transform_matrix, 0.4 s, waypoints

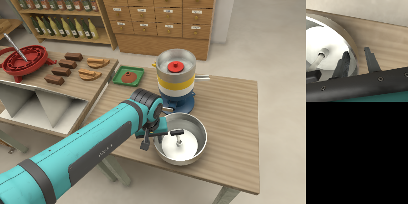R 589 -209 71, 0 1 -100, -26 97 1, 34. Camera 274 -343 721, 60 20 -78, 18 -98 -12
matrix: -0.966 -0.258 -0.001 0.589 -0.258 0.966 0.006 -0.209 0.000 0.007 -1.000 0.071; gripper: 0.034

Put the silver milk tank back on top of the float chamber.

matrix: -0.966 -0.258 -0.001 0.589 -0.258 0.966 0.006 -0.209 -0.001 0.006 -1.000 0.070; gripper: 0.000
